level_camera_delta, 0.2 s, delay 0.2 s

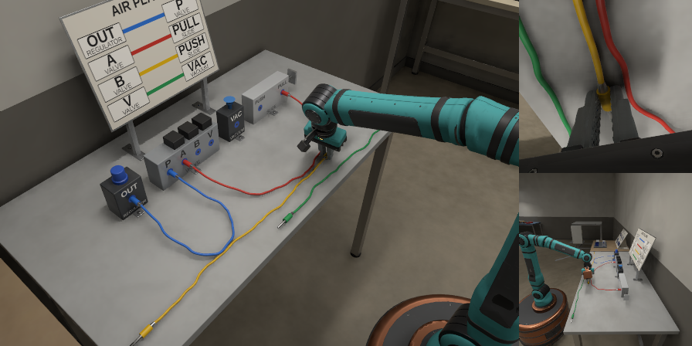R 196 821 944, 17 95 25, -82 0 57, 13. Camera 1697, 0 69 72, 100 1 0

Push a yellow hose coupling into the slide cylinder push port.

R491462507500481500488
